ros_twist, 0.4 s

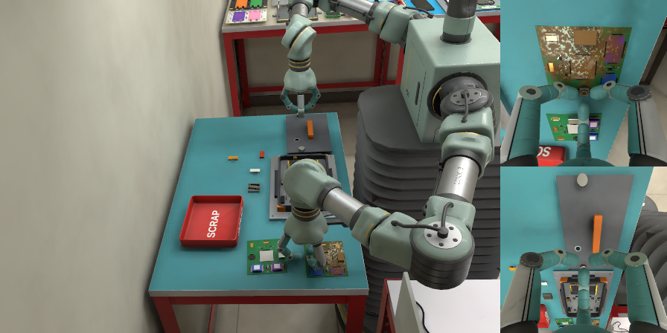R 390 -121 95, 0 0 -100, -87 49 0, 17, tips 0 -16 133, 14 9 133, -14 9 132. L 389 367 6, 0 0 -100, -55 84 0, 19, tips 0 19 132, 15 -8 131, -15 -9 131. Base. Camera 403 1055 825, 10 -78 -62, -99 -6 -9

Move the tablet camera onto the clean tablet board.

right_twist: {linear: {x: 0.000, y: 0.000, z: 0.000}, angular: {x: 0.00, y: 0.00, z: 0.00}}
right_gripper: {position: 0.017}
right_thumb: {thumb_x: 0.000, thumb_y: 0.000, thumb_z: 0.000}
right_index: {index_x: 0.000, index_y: 0.000, index_z: 0.000}
right_middle: {middle_x: 0.000, middle_y: 0.000, middle_z: 0.000}
left_twist: {linear: {x: 0.001, y: 0.001, z: -0.001}, angular: {x: 0.00, y: 0.00, z: 0.00}}
left_gripper: {position: 0.015}
left_thumb: {thumb_x: 0.000, thumb_y: -0.011, thumb_z: 0.000}
left_index: {index_x: -0.011, index_y: 0.005, index_z: -0.001}
left_middle: {middle_x: 0.011, middle_y: 0.005, middle_z: -0.001}
cmd_vel: {linear: {x: 0.000, y: 0.000}, angular: {z: 0.000}}
